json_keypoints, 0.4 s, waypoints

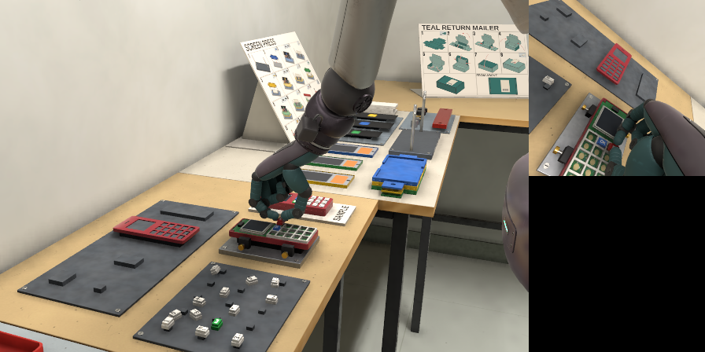R 474 -88 34, -9 1 -100, 100 -3 -9, 0, tips 18 35 107, 19 54 108, 7 45 62, -10 43 56, -22 42 51. Base. Camera 195 695 385, 35 -88 -31, -93 -37 1
{"arm": {"points": [485.0, -89.2, 153.8, 464.1, -88.1, 35.2, 484.0, -88.8, 33.4], "thumb": [17.7, 35.1, 106.8], "index": [19.0, 53.6, 108.4], "middle": [6.7, 45.2, 62.4], "ring": [-10.2, 42.5, 55.9], "little": [-21.9, 41.7, 51.0]}, "base": [0.0, 0.0, 0.000]}

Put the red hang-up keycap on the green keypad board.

{"arm": {"points": [476.4, -92.3, 149.4, 464.7, -87.4, 29.7, 484.9, -88.1, 29.4], "thumb": [18.5, 40.3, 104.6], "index": [19.8, 49.0, 105.8], "middle": [6.7, 44.4, 63.2], "ring": [-10.6, 42.1, 56.4], "little": [-21.3, 40.8, 51.7]}}
